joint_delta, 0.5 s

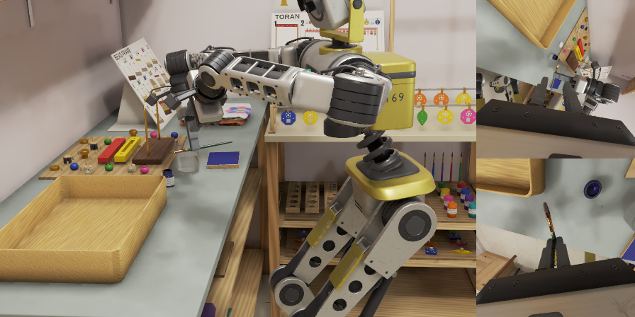R joints 84 30 -77 102 -82 86 67, 405 -29 122, -10 31 -95, 6 -95 -31, 6. L joints 115 69 -103 118 -52 51 55, 416 140 234, 22 -74 -64, 16 -62 77, 30. Torso joints 316. Base. Camera 506 1539 591, -13 -94 -31, -99 14 -4

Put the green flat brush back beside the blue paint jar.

R492489471515447514314494 B500500500
